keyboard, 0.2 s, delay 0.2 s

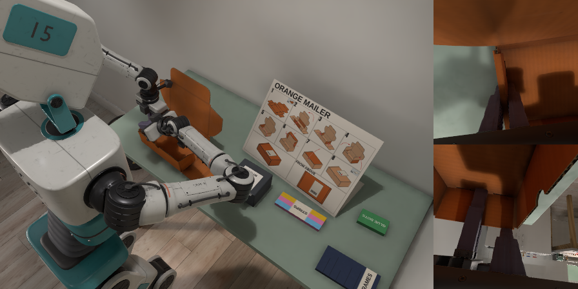R -291 973 944, -62 55 55, -66 1 -75, 0. L -255 1047 993, -2 100 1, 74 2 -67, 9. Base. Camera 1062, -1 76 66, 100 1 0

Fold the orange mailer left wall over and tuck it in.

R> r2 L> d1 r2 z15
